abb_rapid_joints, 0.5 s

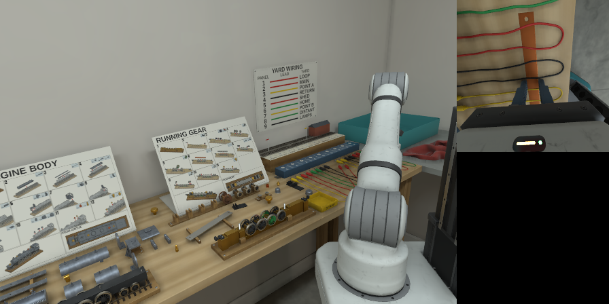R joints 112 51 70 0 59 30, -195 -621 872, 0 0 -100, -61 79 0, 24. Torso joints 466. Base. Camera 289 590 1403, 13 -94 -33, -99 -11 -9
MoveAbsJ [112.3,51.4,70.1,0.0,58.6,30.2], vmax, fine, tool0;
g_MoveTo 23.7;
Set_torso [465.7];
Set_base [0.0,0.0,0.0];

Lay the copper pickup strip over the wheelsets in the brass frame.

MoveAbsJ [113.4,50.4,72.1,0.0,57.6,29.2], vmax, fine, tool0;
g_MoveTo 0.0;
